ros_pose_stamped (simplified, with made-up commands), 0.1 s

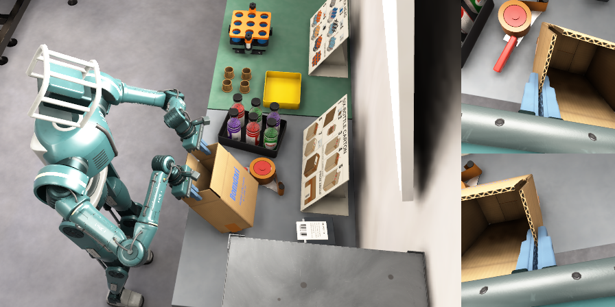R 472 -109 1122, 50 -2 -87, 0 -100 2, 3. L 478 94 1121, 52 -1 -85, 0 -100 1, 3. Base. Camera 721 -1047 2703, -8 58 -81, 99 11 -2
right_pose: {position: {x: 0.4717, y: -0.1093, z: 1.1222}, orientation: {x: 0.966, y: 0.005, z: 0.258, w: 0.009}}
right_gripper: {position: 0.0026}
left_pose: {position: {x: 0.4778, y: 0.0939, z: 1.1210}, orientation: {x: 0.963, y: 0.000, z: 0.270, w: 0.005}}
left_gripper: {position: 0.0026}
base: {forward: 0.0000, left: 0.0000, turn_left: 0.000}

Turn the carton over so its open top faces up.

right_pose: {position: {x: 0.4923, y: -0.1096, z: 1.1363}, orientation: {x: 0.990, y: 0.001, z: 0.140, w: 0.009}}
right_gripper: {position: 0.0001}
left_pose: {position: {x: 0.4940, y: 0.0941, z: 1.1322}, orientation: {x: 0.988, y: -0.005, z: 0.155, w: -0.001}}
left_gripper: {position: 0.0002}
base: {forward: 0.0000, left: -0.0001, turn_left: 0.000}
